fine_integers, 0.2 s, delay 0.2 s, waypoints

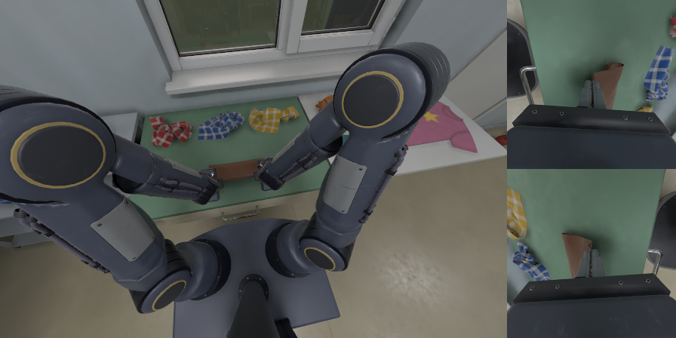R 354 -108 812, 48 -1 -88, -88 0 -48, 2. L 347 92 815, 48 0 -88, 88 -1 48, 2. Base. Head -10 60. Camera 37 -12 1432, 49 -9 -87, -18 -98 0
35387,-10818,81238,-19442,19402,-5076,192,34669,9161,81478,19489,19320,5017,200,0,0,0,-1784,10512

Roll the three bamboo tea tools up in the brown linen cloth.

35374,-10811,79496,-19404,19390,-5133,290,34643,9204,79568,19296,19311,5149,386,41,-18,0,-1784,10511
